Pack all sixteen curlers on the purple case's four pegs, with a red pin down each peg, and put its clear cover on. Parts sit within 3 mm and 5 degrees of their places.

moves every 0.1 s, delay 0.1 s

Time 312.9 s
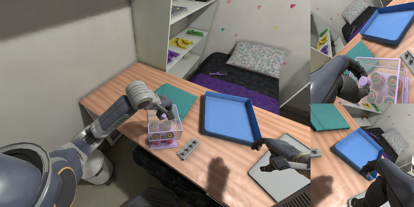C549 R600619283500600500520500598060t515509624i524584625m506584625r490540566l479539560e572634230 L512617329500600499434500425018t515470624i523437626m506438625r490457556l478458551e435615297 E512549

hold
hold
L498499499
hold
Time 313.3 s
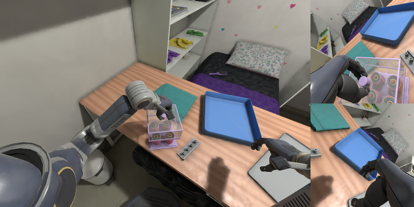C549 R600620283500600500520500598060t515509624i524584625m506584625r490540566l479539560e572634230 L511617329500600499434500425018t515470624i523437626m506438625r490457556l478458551e435615297 E512549

L498499499
hold
hold
hold
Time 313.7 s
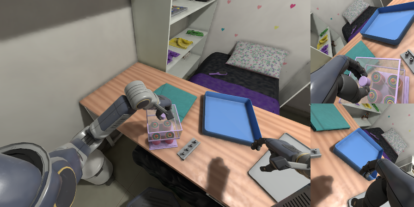C549 R600620283500600500520500598060t515509624i524584625m506584625r490540566l479539560e572634230 L511617329500600499434500425018t515470624i523437626m506438625r490457556l478458551e435615296 E512549

L500505498501500500500
L500512496
L500519496
L500525498
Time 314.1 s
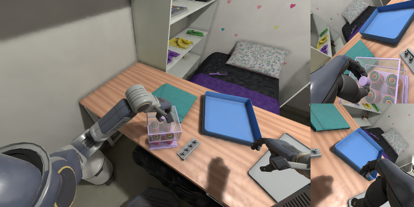C549 R600620283500600500520500598060t515509624i524584625m506584625r490540566l479539560e572634230 L511621328500600500434500425018t515470624i523437626m506438625r490457556l478458551e434617294 E512549

L500529499e494515476
L499528499e495514476
L499522499e497511481
L499515499t503478492i498514495e498507487
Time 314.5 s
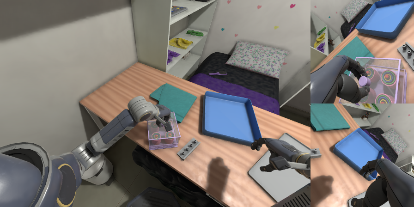C549 R600620283500600500520500598060t515509624i524584625m506584625r490540566l479539560e572634230 L511633328500600500434500425018t515470624i523437626m506438625r490457556l478458551e433624284 E512549

L500507499e498503494
Le499501498
hold
hold
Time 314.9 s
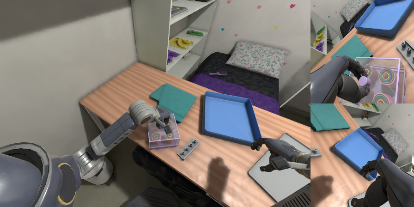C549 R600620283500600500520500598060t515509624i524584625m506584625r490540566l479539560e572634230 L511637328501600500434500425018t515470624i524437625m506438625r490457556l478458551e433625281 E512549

L499501500501500500500
L498504500
L498507500
L499508499
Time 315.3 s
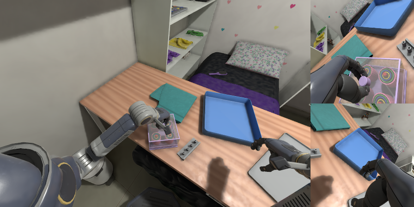C549 R600620283500600500520500598060t515509624i524584625m506584625r490540566l479539560e572634230 L511638328500600501434501425018t515470624i524437625m506438625r490457556l478458551e433626279 E512549

L500508499
L500507499
hold
L499503499500500500500
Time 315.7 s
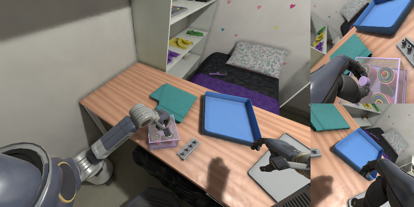C549 R600620283500600500520500598060t515509624i524584625m506584625r490540566l479539560e572634230 L511641329501600501434502425018t515470624i524437625m506438625r490457556l478458551e433627277 E512549

Lt503477492
hold
Lt502482495i498511497m500508497
L499501499t501494499i499504499m500503499
L499500499t500501500i500499500m500499500
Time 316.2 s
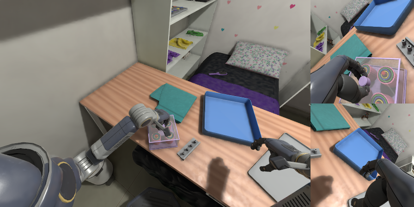C549 R600620283500600500520500598060t515509624i524584625m506584625r490540566l479539560e572634230 L511641329501600502434502425018t515471624i523437625m506438625r490457556l478458551e433627277 E512549

L499500499t500502500i500498500m500498500
Lt500503500i500497500m500497500
Lt500504500i500496500m500496500
Lt500512500i500488500m500486500r500502504l501502502
Lt500516500i500488500m500486500r500501503l500501503
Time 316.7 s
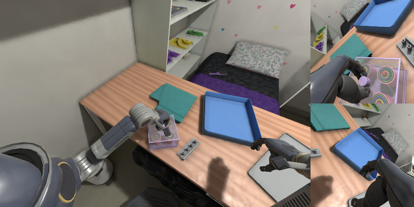C549 R600620283500600500520500598060t515509624i524584625m506584625r490540566l479539560e572634230 L511641329501600501434501425025t515474624i524434626m506435625r490457556l478458551e433627277 E512549

L499499499t500515500r500502507l500501504
L499494499t500511500m501496500r500500504l500501503
L500488499t500502500r500500504l501502504
L499479498t500496501r500500502l501502503
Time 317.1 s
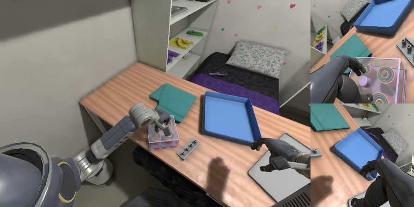C549 R600620283500600500520500598060t515509624i524584625m506584625r490540566l479539560e572634230 L511640329501600501434501425054t515490624i524422626m506421626r490459562l478459555e433627277 E512549

L497472496t500494501r500500502l501501503
L492471489t500495500r500500502e496491516
L487474481r500500502
L483478476r500501501l500500501
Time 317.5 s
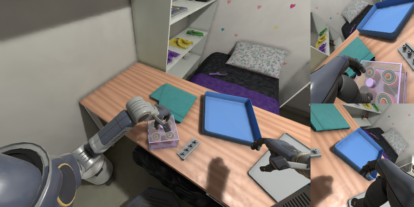C549 R600620283500600500520500598060t515509624i524584625m506584625r490540566l479539560e572634230 L510629326501600501434502425050t515486625i524422626m507421626r490459565l479461558e432624284 E512549

L483481476r500501501
L487487482
L492493489
L496497495
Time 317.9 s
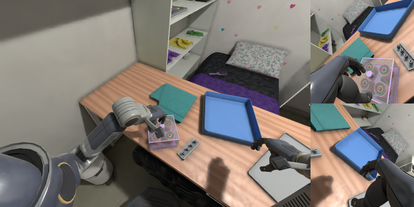C549 R600619283500600500520500598060t515509624i524584625m506584625r490540566l479539560e573634230 L503621318501600502434502425048t515485624i524422626m507421626r490460566l479461559e431624283 E512549

hold
hold
hold
hold
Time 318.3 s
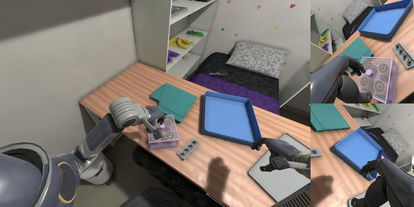C549 R600620283500600500520500598060t515509624i524584625m506584625r490540566l479539560e572634230 L502620316501600501434501425048t515485624i524422626m507421626r490460566l479461559e430624283 E512549

hold
hold
hold
hold
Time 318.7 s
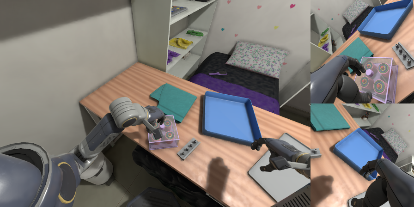C549 R600620283500600500520500598060t515509624i524584625m506584625r490540566l479539560e572634230 L502620317501600501434501425048t515485624i524422626m507421626r490460566l479461559e430624283 E512549

hold
hold
hold
hold
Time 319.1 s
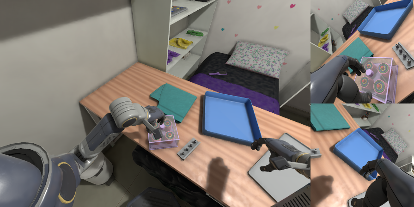C549 R600620283500600500520500598060t515509624i524584625m506584625r490540566l479539560e572634230 L502620317501600501434501425048t515485624i524422626m507421626r490460566l479461559e430624283 E512549

done
